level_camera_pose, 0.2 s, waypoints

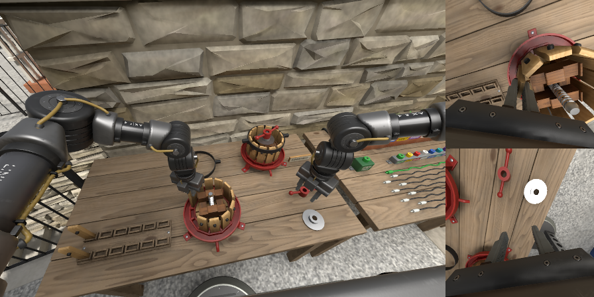R 306 564 309, -1 100 -1, 65 0 -76, 50. L -126 607 335, 0 100 0, 94 0 -34, 11. Base. Camera 775, 0 73 69, 100 0 0
R577641327499600499565500424050 L469652334500600500594500466011 B500500500

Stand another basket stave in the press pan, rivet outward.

L469652334500600500594500466024
